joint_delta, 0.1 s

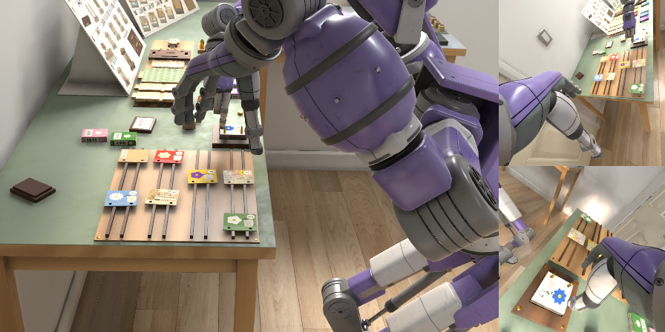R joints 92 75 -55 110 116 -76 -59, 427 -249 66, 0 2 -100, 2 100 2, 41, tips 15 8 124, 15 85 126, 6 44 74, -10 40 66. L joints 139 77 -58 97 116 -100 -15, 420 340 323, 0 -1 -100, -67 75 0, 96, tips 15 12 123, 21 -106 124, 4 -106 125, -13 -107 122. Torso joints 307. Base. Camera 417 1060 676, -4 -87 -49, -100 2 4

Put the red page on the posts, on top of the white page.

R537395490438452475539499t500500500i500500500m500500500r500500500 L500500500500501500500500 B500500500
